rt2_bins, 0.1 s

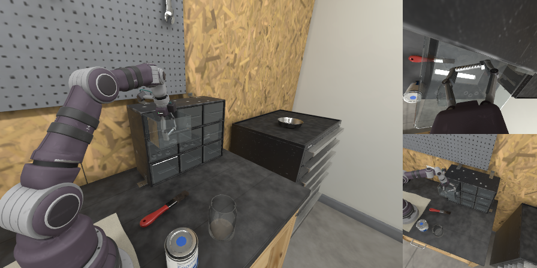R 306 207 231, 25 18 -95, 75 58 31, 57. Camera 59 -268 425, 59 72 -37, 77 -63 0

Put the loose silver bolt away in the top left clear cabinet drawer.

0 128 128 128 128 128 128 67
